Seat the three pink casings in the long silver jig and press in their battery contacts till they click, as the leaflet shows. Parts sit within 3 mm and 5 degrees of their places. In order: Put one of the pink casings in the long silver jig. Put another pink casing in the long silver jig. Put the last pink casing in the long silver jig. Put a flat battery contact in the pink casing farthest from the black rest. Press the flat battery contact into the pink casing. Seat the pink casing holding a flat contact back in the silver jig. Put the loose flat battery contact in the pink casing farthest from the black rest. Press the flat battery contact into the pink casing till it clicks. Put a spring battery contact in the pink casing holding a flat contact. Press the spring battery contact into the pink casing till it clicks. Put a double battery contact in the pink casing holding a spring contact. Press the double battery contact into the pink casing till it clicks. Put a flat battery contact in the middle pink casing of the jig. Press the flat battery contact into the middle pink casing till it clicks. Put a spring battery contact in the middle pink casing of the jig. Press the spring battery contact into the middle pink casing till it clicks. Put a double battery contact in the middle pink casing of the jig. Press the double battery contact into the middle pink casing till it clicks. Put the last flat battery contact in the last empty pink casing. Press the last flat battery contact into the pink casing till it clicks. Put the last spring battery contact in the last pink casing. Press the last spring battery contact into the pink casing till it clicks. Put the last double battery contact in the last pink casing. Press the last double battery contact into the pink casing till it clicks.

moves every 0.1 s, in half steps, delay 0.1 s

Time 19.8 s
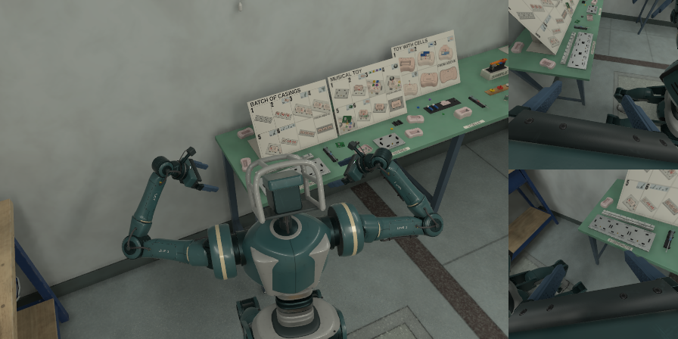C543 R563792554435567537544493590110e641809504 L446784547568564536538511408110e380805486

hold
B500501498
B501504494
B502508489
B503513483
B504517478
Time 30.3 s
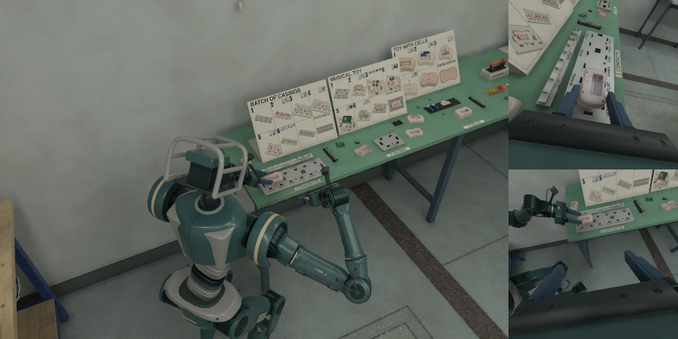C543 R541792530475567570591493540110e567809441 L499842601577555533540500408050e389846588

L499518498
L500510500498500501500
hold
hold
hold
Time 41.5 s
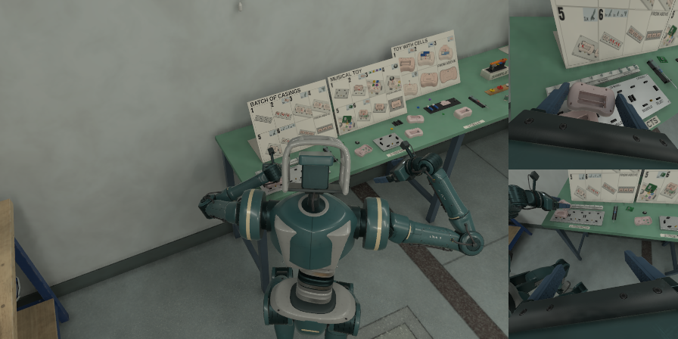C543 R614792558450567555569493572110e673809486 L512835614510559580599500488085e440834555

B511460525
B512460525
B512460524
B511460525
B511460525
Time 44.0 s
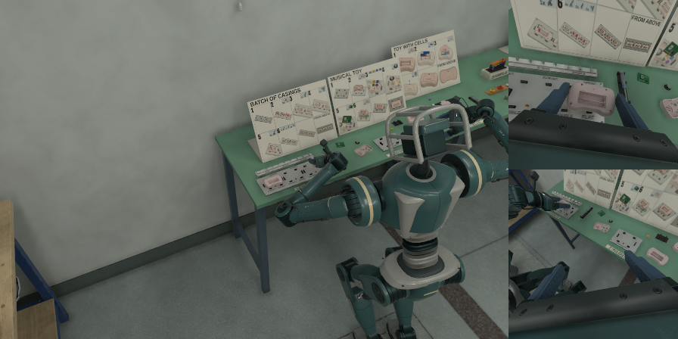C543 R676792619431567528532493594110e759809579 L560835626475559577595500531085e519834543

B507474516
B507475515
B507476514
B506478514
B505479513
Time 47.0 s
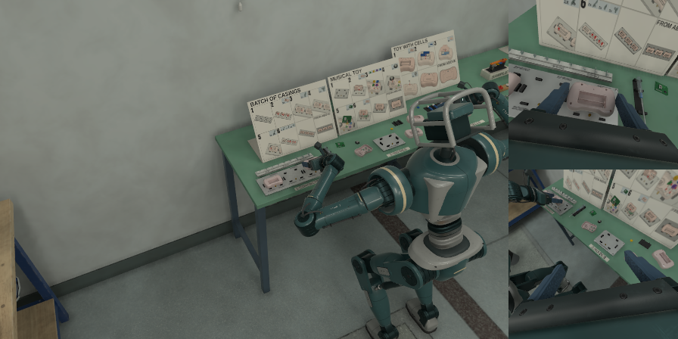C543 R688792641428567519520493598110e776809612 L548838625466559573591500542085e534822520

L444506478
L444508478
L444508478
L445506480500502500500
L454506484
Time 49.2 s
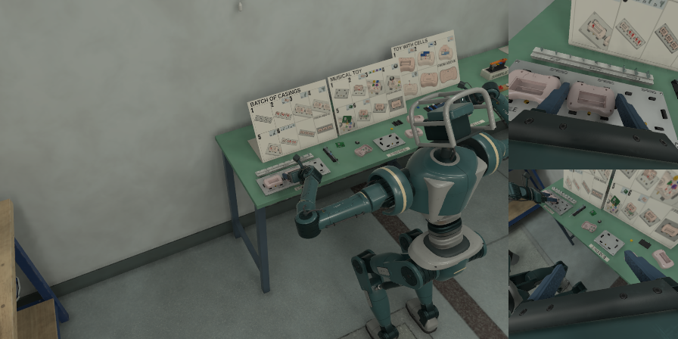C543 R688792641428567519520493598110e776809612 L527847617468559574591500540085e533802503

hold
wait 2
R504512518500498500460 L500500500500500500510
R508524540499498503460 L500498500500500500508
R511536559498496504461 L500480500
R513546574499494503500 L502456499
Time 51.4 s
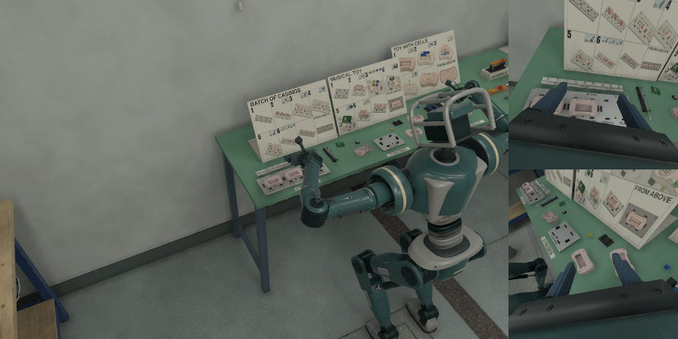C543 R699826697421561506506498600068e767812624 L530818613477556579596500528093e537777495

R513550581499494503500
R511538564
R509526544500498500500
R506514525 L500500500
hold
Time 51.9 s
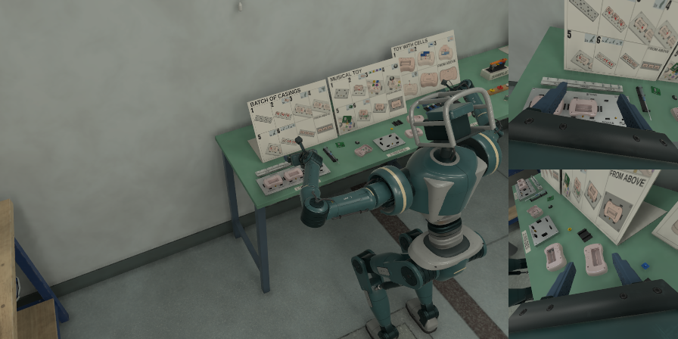C543 R701837714419559501501500600068e750817638 L530818613477556579596500528093e537777495

hold
R493514497500500500500
R482530494
R480540494
R485542495
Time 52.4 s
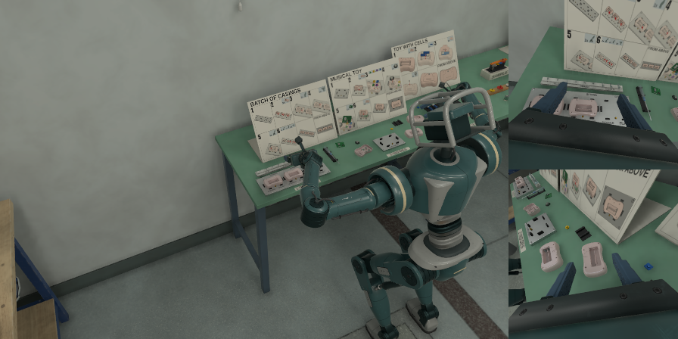C543 R699841713419559501501500600068e748818639 L530818613477556579596500528093e537778495

R492536498
R497528499
R500514500
hold
R500500500
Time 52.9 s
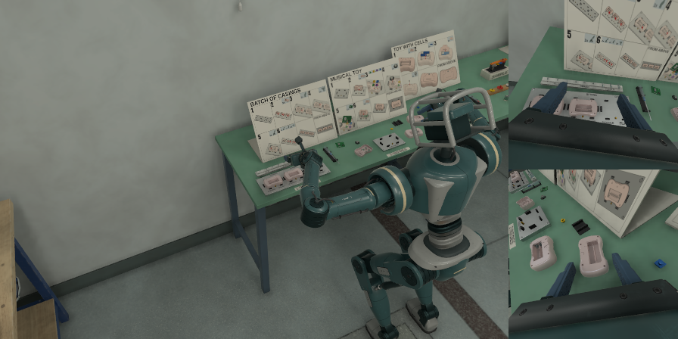C543 R697848713419559501501500600068e748821638 L530818613477556579596500528093e537778495

hold
R500500500500500500476
hold
hold
hold
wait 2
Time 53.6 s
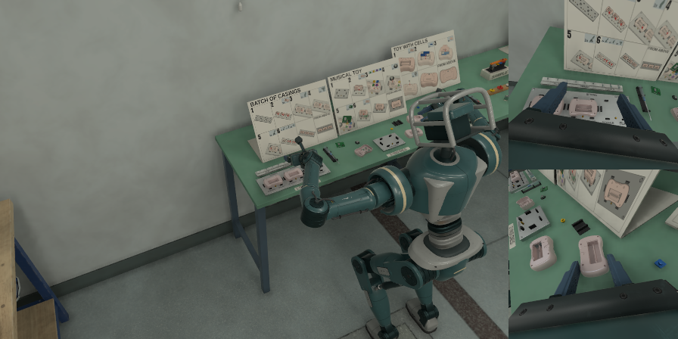C543 R697848713419559501501500600049e748821638 L530818613477556579596500528093e537778495

R500496500500500500493
R500478500500500500504
R502456499500502500500
R503438501500510500500
R507436503500518500500
R509458504500526500500
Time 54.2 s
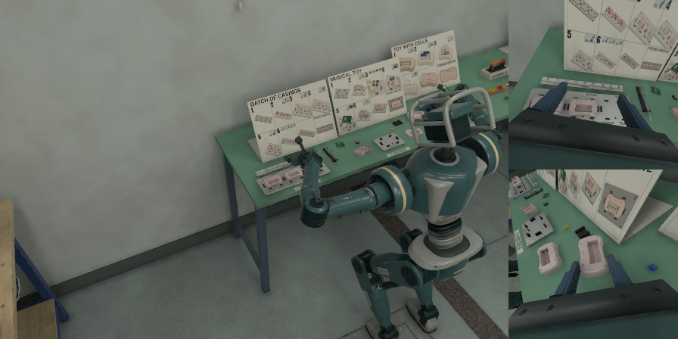C543 R698838713419559505506500600049e752818636 L530818613477556579596500528093e537778495

R512486504500534500500
R514498503499536503500
R514498503501536502500
R514498503500536500500
R514498503500536500500
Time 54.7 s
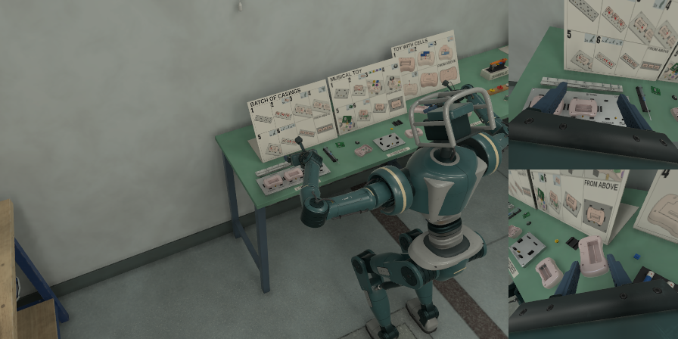C543 R701834714425559531538500593049e765816626 L530818613477556579596500528093e537778495

R515498502500536500500e535478466
R515498502500536500500
R515498502500536500500
R517498501500536500500
R517500501500536500500
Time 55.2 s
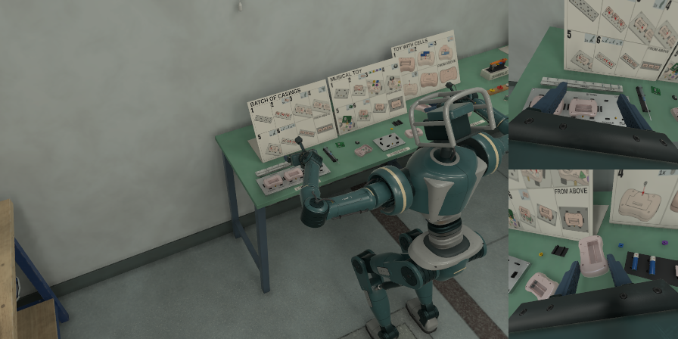C543 R705834715439559552565500576049e772809619 L530818613477556579596500528093e537778495

R517500501500536500500
R515498502498536501500
R515500502498536501500
R515500502500536500500
R517502504500536500500
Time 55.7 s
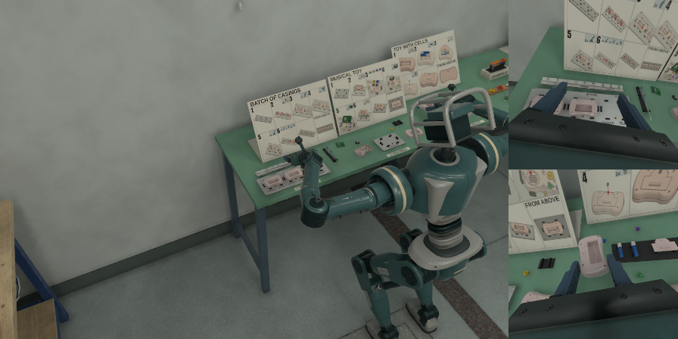C543 R710834716462559571588500547049e776799616 L530818613477556579596500528093e537778495

R518500506500538500500
R517500508500538500500
R515500509500536500500
R514502508500536500500
R514502508500538500500
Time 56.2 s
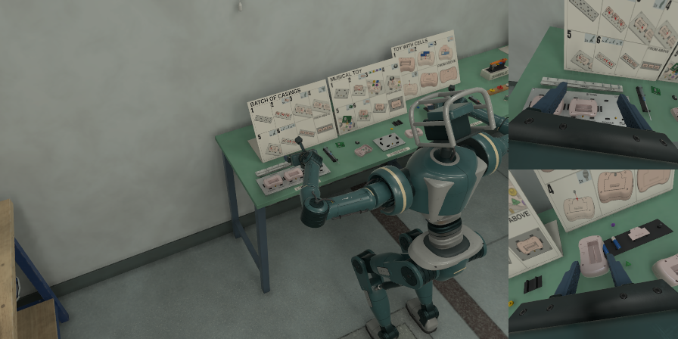C543 R715834717489559580599500514049e771811619 L530818613477556579596500528093e537778495

R515502509500538500500
R514502510500536500500
R514502510500536500500
R514504510500536500500
R512504509501536497500
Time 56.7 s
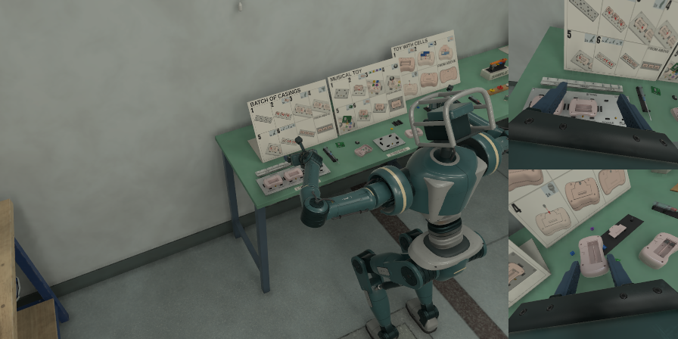C543 R719834720517559579598501478049e760822627 L530818613477556579596500528093e537778495

R512504509499536498500e461508532
R511504507500538500500e473480536
R513502506500538500500e478466537
R514502508500536500500e476468534
R513502506500536500500e471474532
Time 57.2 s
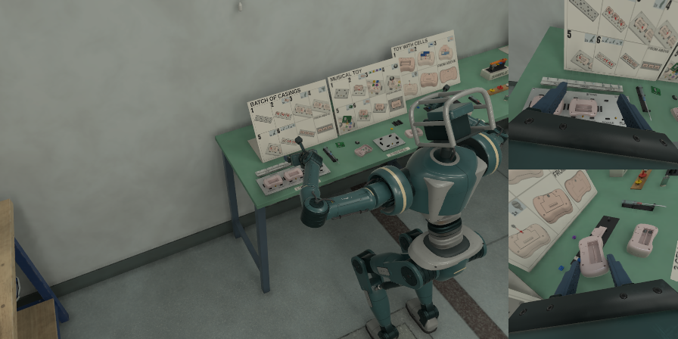C543 R722835722542559569586500449049e753820634 L530818613477556579596500528093e537778495

R513504506500536500500e467480530
R510504505500534500500e464484529
R509502504500532500500e465486527
R507502503500524500500e472490520
R504500502500516500500
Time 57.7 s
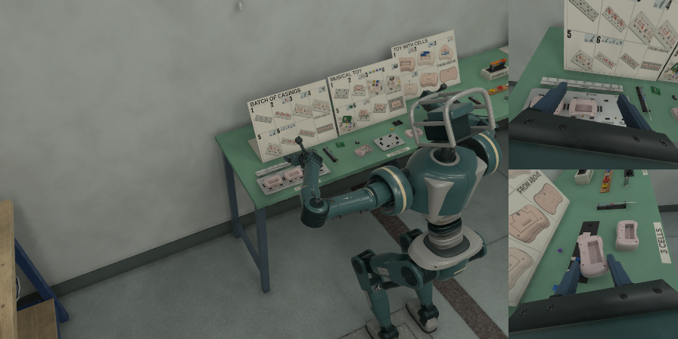C543 R725836723563559551562500422049e743814643 L530818613477556579596500528093e537778495

hold
hold
hold
B500501500
B500502500
B500504499
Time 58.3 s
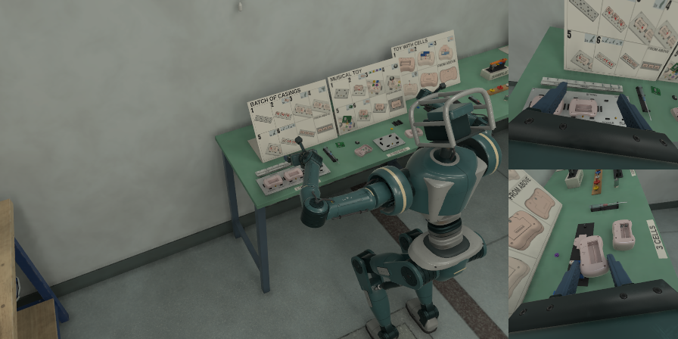C543 R725836723565559547559500419049e741814644 L530818613477556579596500528093e536778495

B500505499
B499507499
B499508499
B499510499
B500511498
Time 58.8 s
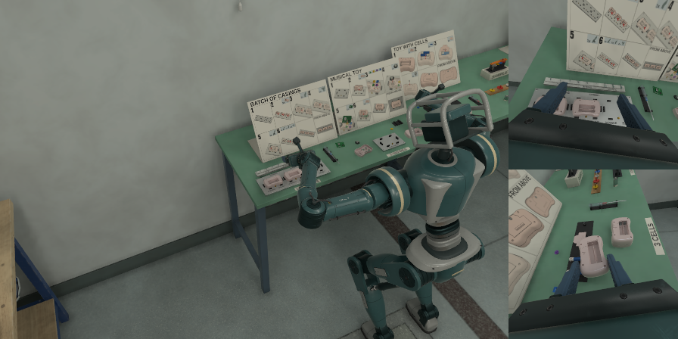C543 R723836722566559547559500419049e739814642 L528818612477556580596500528093e534778494

B500513498
B499514498
B499516498
B499517497
R500500500 B499518497
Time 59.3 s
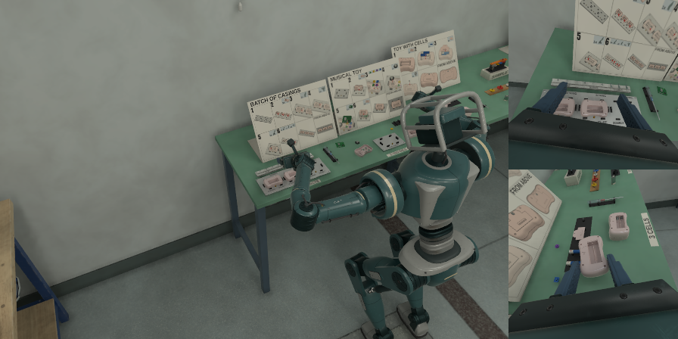C543 R718836718566559547558500418049e733814638 L522818609477556580596500527093e527778491

B499520497
B499521497
B498522497
B498524497
B499525496
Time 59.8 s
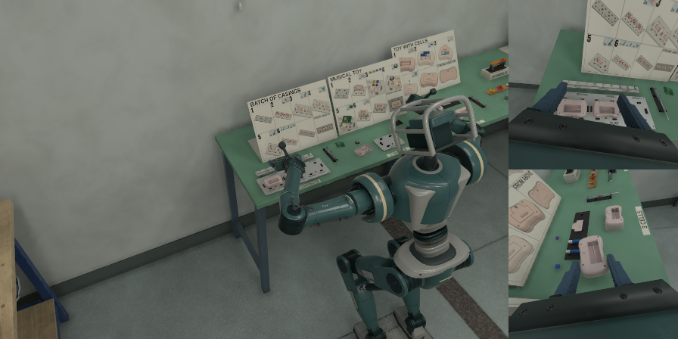C543 R709836711567559546557500418049e723814630 L512818605479556580597500526093e514778486

B499526496
B499527496
B498528496
B498530496
B498531496
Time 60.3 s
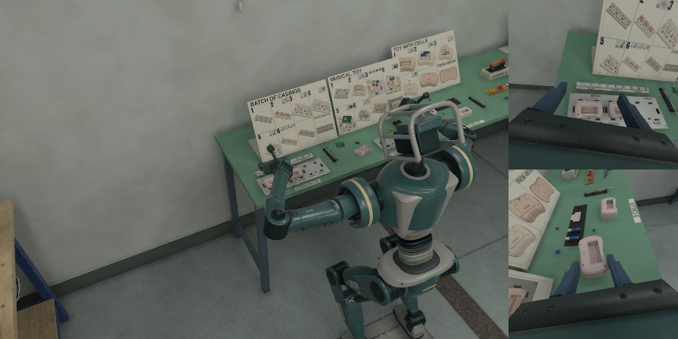C543 R700836704567559545556500417049e713814624 L501818601480556580597500525093e503778483

B498531495
B498532495
B498533495
B499534495
B499535495
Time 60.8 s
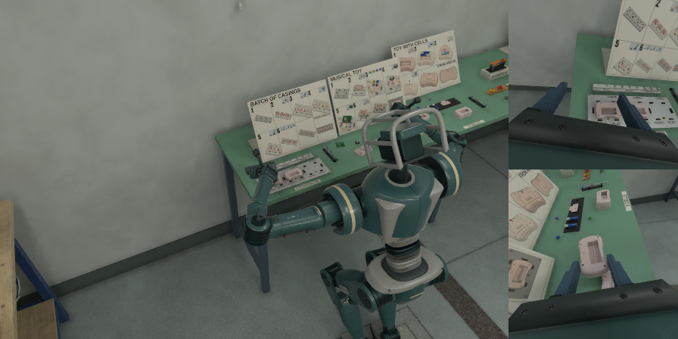C543 R686836694568559544554500416049e696814613 L485818595481556581597500523093e483778476

B498536495
B497537495
B498537494
B498538494
B498538494
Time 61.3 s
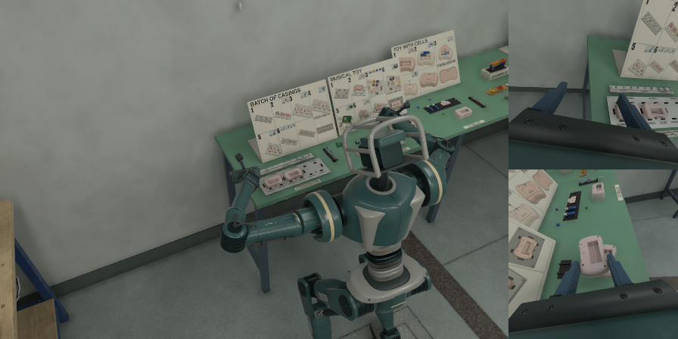C543 R671836684569559542552500415049e680814603 L468818589483556581598500521093e463778470

B498539495
B498539495
B498540494
B498540494
B498540494
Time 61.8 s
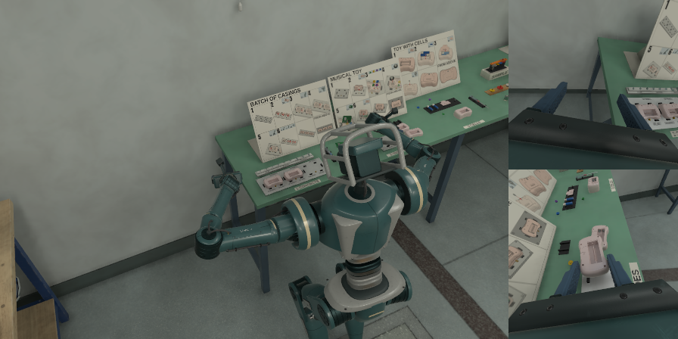C543 R655836674570559541550500414049e662814592 L450818584485556581598500519093e442778465

B498540494
B498540494
B497541494
B497541494
B498541494
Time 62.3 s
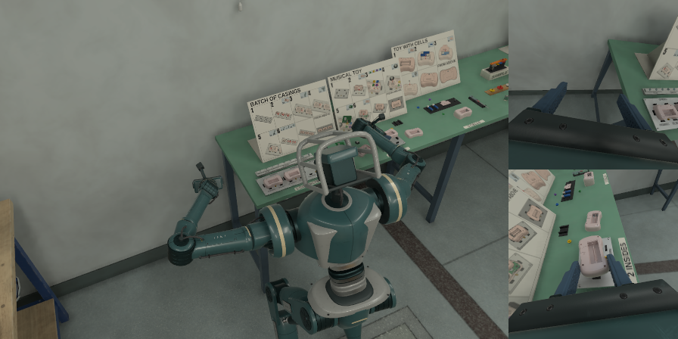C543 R640836664571559539549500413049e647814583 L433818579486556582599500517093e425778460

B498540494
B498540494
B498540494
B498540494
B498540494
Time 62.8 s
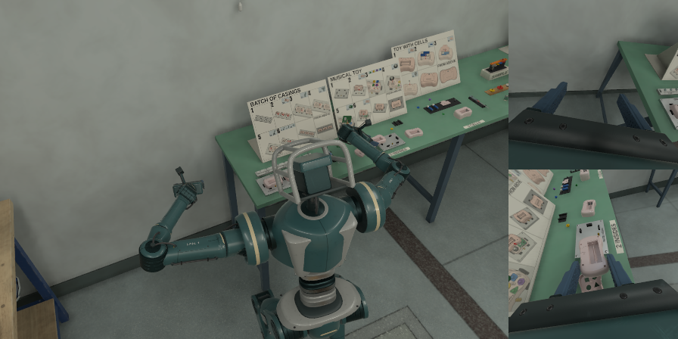C543 R621836653572559538546500411049e624814571 L412818573488556582599500514093e399778454

B498540494
B498539494
B498538495
B498538495
B498538495
